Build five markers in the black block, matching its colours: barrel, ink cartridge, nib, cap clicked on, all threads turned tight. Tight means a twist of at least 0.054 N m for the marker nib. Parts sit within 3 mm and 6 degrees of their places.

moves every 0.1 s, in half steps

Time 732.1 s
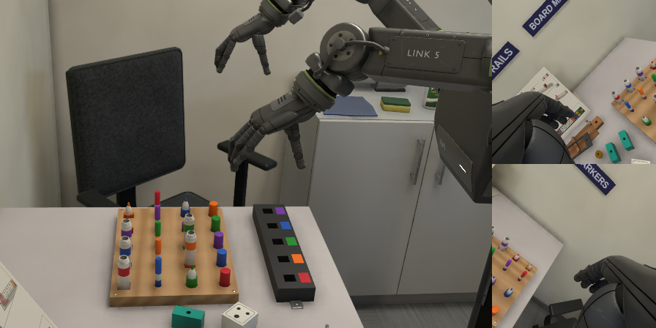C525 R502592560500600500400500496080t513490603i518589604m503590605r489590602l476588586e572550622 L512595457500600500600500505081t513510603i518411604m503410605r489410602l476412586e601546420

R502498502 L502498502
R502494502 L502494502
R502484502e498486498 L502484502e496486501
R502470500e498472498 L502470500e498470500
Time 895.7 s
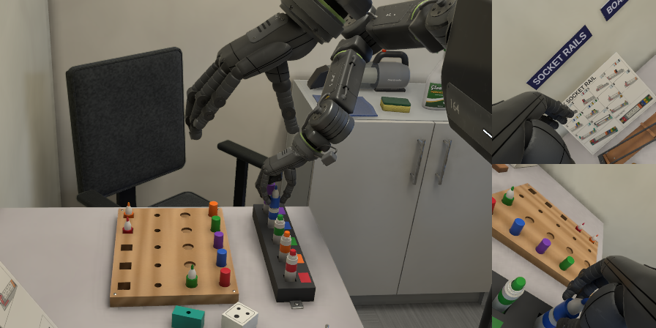C525 R524652533500600500400500496018t512524605i521554605m505554605r492536547l481535543e571575597 L501556395500600500599500513081t513510603i518411604m503410605r489410602l476412586e593506367

R504500501502392500500t501496500i500504500m500504500
R504498501500386500500i500504500r500500501l500500501
R504498499498394500500r500498503l500499503
R500496500498402500500m500502500r500497504
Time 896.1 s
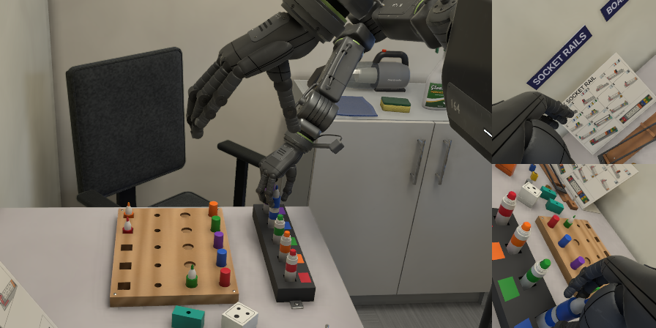C525 R524653533501600501422502437025t513520604i521559605m505558605r492535549l481534544e575567600 L501555395500600500599500513081t513510603i518411604m503410605r489410602l476412586e593506366

R498496500498412500500t500499500i499501500r500499504l501499504
R496496501498418502500r500500503e468482491
R498496500498422502500r500500503
R498496500498412500500l500500501
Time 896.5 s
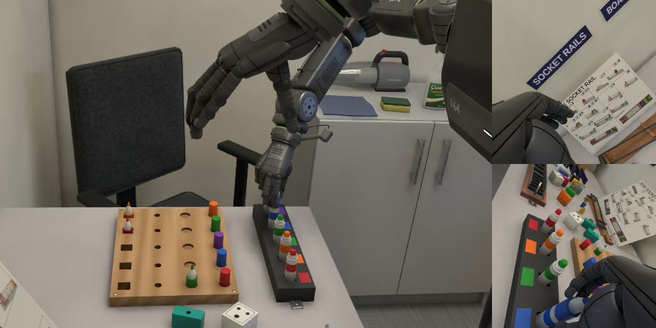C525 R524652534500600502461501408027t513520604i520559605m505559605r492534553l482534548e571564599 L501555395500600500599500513081t513510603i518411604m503410605r489410602l476412586e593506366

R502496498498398500500r500500502l500500501
R501496494496382499500r500500502l500500501
R501496494496372499500l500500501e428520460
R501496496498366498500l500500501
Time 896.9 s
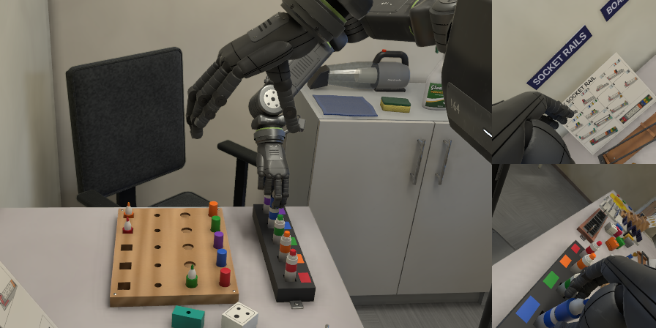C525 R524652533500600501518501402027t513520604i520559605m505559605r492534555l482533549e563567595 L501555395500600500599500513081t513510603i518411604m503410605r489410602l476412586e593506366

R502496498498364500500
R502498498500364500500e413514434
R502498498500364500500l501499501e410494428
R502498500502364500500e402474415
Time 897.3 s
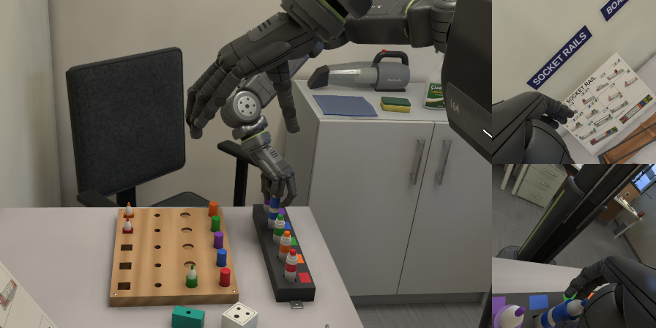C525 R524652533500600499583499444027t513520604i520559605m505559605r492534555l482533550e549569585 L501555395500600500599500513081t513510603i518411604m503410605r489410602l476412586e593506366

R502498502502364502500e403448409
R500498502504364501500e415448409
R501498504504364501500e428446411
R501498504504374499500t500505500i500495500m500496501
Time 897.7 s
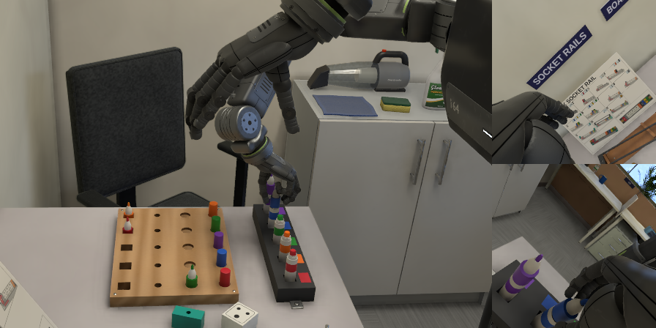C525 R524652533500600499595500530027t513520604i520559605m505559605r492534556l482533550e535561570 L501556395500600500599500513081t513510603i518411604m503410605r489410602l476412586e593506366

R500498502502392500500e461468440
R502498502502424500500t500505500i500495500m500496500
R502498502500458502500t500502500i500499500m500499500e485484474
R502500502t500506498i500497499m500497498r500500499l500500499
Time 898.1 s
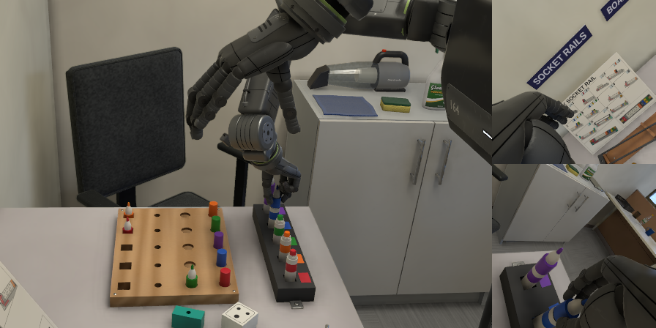C525 R524652533500600500575500567018t513524605i520555605m505555605r492534555l482533550e530557562 L501555395500600500599500513081t513510603i518411604m503410605r489410602l476412586e593506366

Rt501511497i499494498m500494498r500500497l500500498
Rt501511497
Rl501500498
R502498500500504500500r500500498l501500498
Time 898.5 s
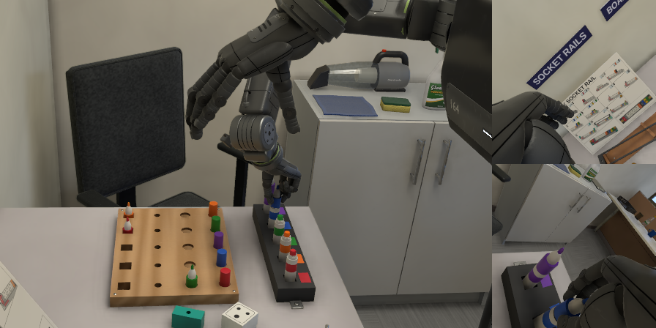C525 R524652533500600500574500567014t513527604i520553605m505554605r492534553l482533548e530556562 L501555395500600500599500513081t513510603i518411604m503410605r489410602l476412586e593506366

R502498502500524500500r500500498
R502500502500550500500r500500498l500500498
R502500502500586500500e518512531
R502500502500612500500r500500498l500500498
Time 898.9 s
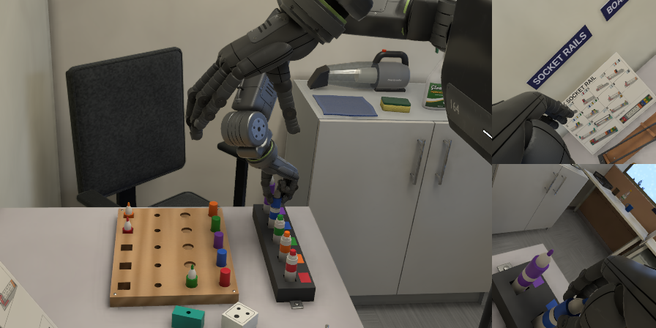C525 R524652533500600500588500547014t513527604i520553605m505554605r492534551l483533546e531557565 L501556395500600500599500513081t513510603i518411604m503410605r489410602l476412586e593506366

R500500502500626500500
R502500502500632500500e546512565
R502500502498634500500r500501498l500501499e560518575
R502500500498634500500e577526584
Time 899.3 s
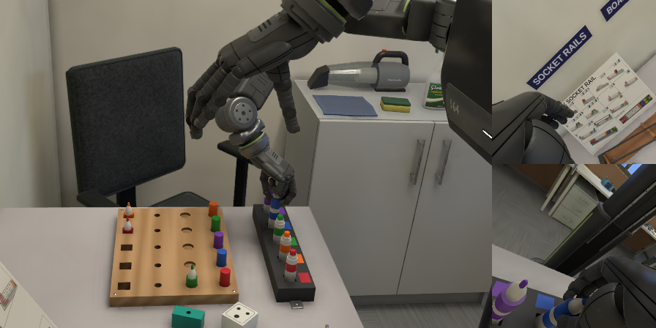C525 R524652533500600500593500464014t513527604i520553605m505554605r492534549l482533544e538559576 L501555395500600500599500513081t513510603i518411604m503410605r489410602l476412586e593506366

R502500502498634500500
R502500502500634500500
R502500502500636500500
R502500502498634500500r499501499l500501499
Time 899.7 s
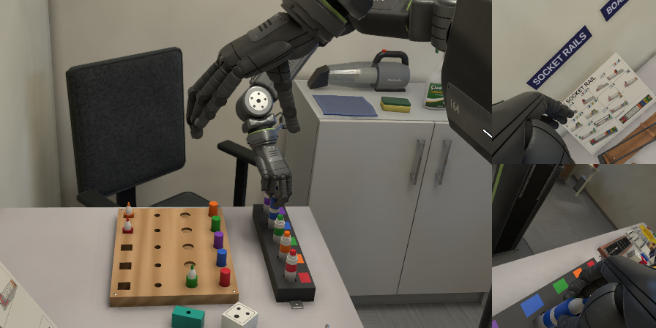C525 R524652533500600501540501408014t513527604i520553605m505554605r492535548l482534544e553562589 L501555395500600500599500513081t513510603i518411604m503410605r489410602l476412586e593506366

R502500502498632502500
R502500502500626502500e574494542
R504500499498610502500
R504498497496592503500
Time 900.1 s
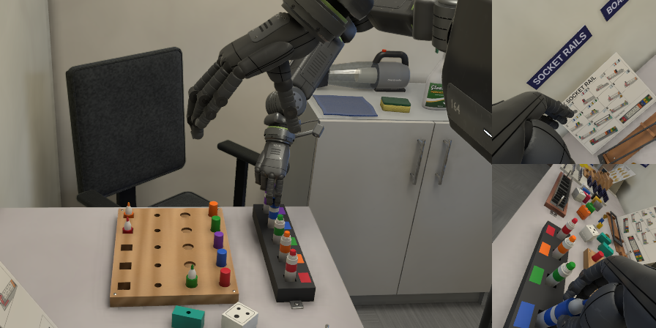C525 R524652534501600502470502405014t513527604i520553605m505553605r491535547l482535543e566561597 L501555395500600500599500513081t513510603i518411604m503410605r489410602l476412586e593506366

R503498493496578503500e539514514
R503498493496572501500
R503500495498578500500
R502498500500588502500e531534505
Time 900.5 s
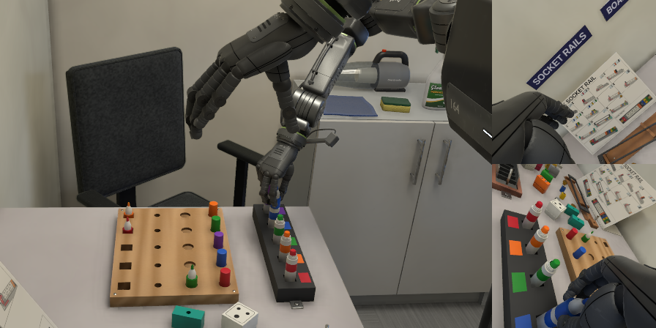C525 R524653533502600501432502427014t513527604i519553605m505553605r491535547l482535543e572564600 L501555395500600500599500513081t513510603i518411604m503410605r489410602l476412586e593506367

R500498500501598504500
R498498500499612504500
R498498498499620504500t501506498i500497499m500497499
R498498498499610504500t500501500i500499500m500499500
